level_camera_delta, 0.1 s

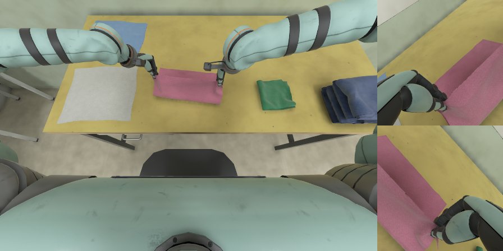R 121 418 320, -3 97 -24, 10 24 97, 0, tips 12 38 104, 18 43 105, 3 41 104. L -135 418 353, 23 95 -21, -29 -14 -95, 0, tips 8 -42 104, 19 -40 105, 3 -46 107. Base. Head 0 63. Camera 1325, 0 95 32, 100 0 0

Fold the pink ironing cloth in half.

R501502506499500500500t505531481i497478488m502490494 L501502506499500500500t510466480i496522487m502516491 B518498500 E500499
